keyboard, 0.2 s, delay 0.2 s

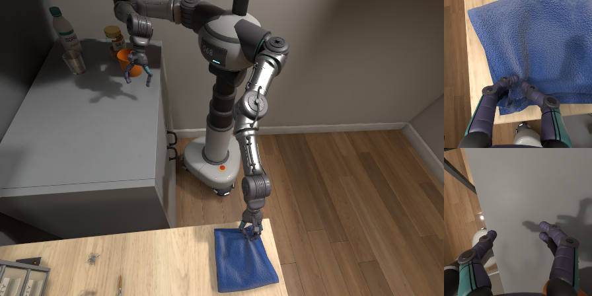R -239 512 607, -11 88 -46, -99 -7 9, 53, tips 0 -33 96, 8 31 97, -8 32 97. L 151 655 141, 5 85 -53, -99 11 9, 5, tips 0 9 97, 8 -4 97, -8 -11 97. Camera 1480, 9 82 56, 99 -10 0

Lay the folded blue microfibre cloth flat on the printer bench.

L> r10 s1 x5
